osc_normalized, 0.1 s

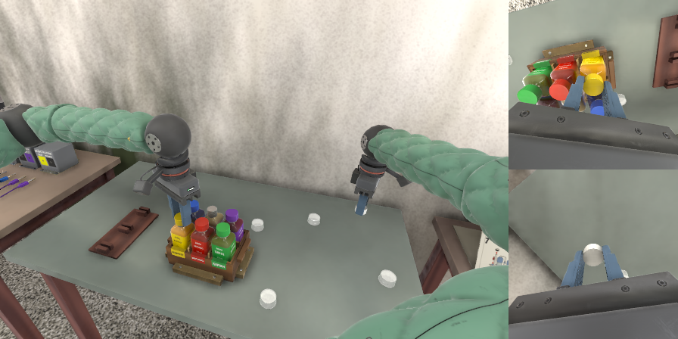R 815 -582 77, 0 0 -100, -96 27 0, 30. L 553 -149 139, 0 0 -100, 42 91 0, 30. Camera 135 -451 556, 83 24 -50, 29 -96 2

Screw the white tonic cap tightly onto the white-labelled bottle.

[-0.023, 0.047, 0.023, 0.000, -0.001, 0.113, 0.55, 0.001, 0.001, 0.003, 0.001, -0.001, -0.317, 0.55]
